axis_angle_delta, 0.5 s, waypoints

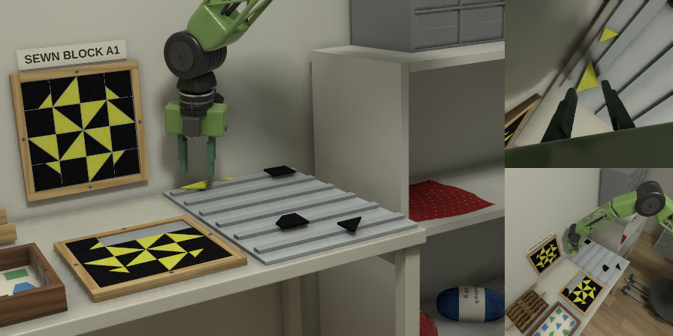R 1050 -99 45, 12 -8 -99, -94 -34 -9, 42. Base. Camera 241 1071 442, 49 -83 -27, -87 -49 -5

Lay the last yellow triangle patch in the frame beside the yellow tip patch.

position: 0.1 0.0 -0.2; rotation: 0.18 0.12 -0.98 32.0; gripper: 4.1
base: 0.0 0.0 0.0
